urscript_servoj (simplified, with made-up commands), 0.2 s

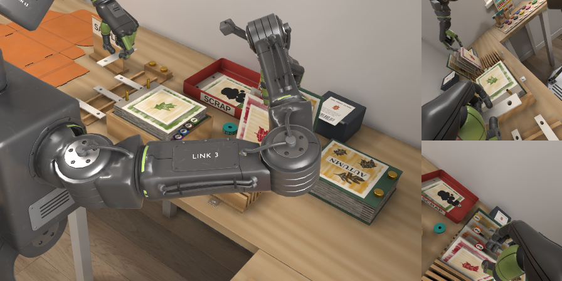R joints 109 59 -90 102 78 -77 46, 529 -277 991, -2 1 -100, 100 -1 -2, 20, tips 15 30 124, 23 64 125, 7 65 126, -10 40 66, -22 39 59. L joints 108 47 -99 92 131 -69 -51, 466 141 955, -1 -2 -100, 1 100 -2, 9, tips 18 -30 107, 18 -63 108, 7 -45 63, -10 -43 56, -22 -42 51. Torso joints 301. Base. Camera -381 -716 1632, 66 43 -62, 59 -80 7
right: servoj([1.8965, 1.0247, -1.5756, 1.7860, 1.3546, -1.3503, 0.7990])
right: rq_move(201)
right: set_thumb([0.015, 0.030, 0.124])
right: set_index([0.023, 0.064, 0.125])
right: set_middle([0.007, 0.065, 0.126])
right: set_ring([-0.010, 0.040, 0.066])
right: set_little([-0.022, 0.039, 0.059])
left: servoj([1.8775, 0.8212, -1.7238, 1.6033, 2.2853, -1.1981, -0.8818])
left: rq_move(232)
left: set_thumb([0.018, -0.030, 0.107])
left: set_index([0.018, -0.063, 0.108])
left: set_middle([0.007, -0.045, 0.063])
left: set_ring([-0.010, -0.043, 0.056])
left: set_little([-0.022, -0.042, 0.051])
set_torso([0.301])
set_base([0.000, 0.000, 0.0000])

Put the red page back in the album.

right: servoj([1.8643, 1.0442, -1.5839, 1.8133, 1.3263, -1.3211, 0.8153])
right: set_little([-0.021, 0.039, 0.059])
left: servoj([1.8352, 0.7535, -1.7224, 1.6031, 2.2674, -1.1380, -0.8260])
left: rq_move(255)
left: set_thumb([0.017, -0.036, 0.103])
left: set_index([0.019, -0.055, 0.105])
left: set_ring([-0.010, -0.042, 0.056])
left: set_little([-0.021, -0.042, 0.051])
